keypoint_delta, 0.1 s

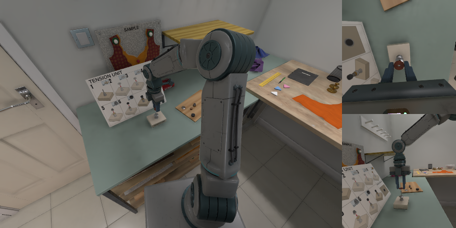R -81 535 525, -1 100 -1, 49 0 -87, 26. Base. Camera 641, 0 75 67, 100 0 0

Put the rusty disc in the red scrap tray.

R546509535488499489475498493 B500500500
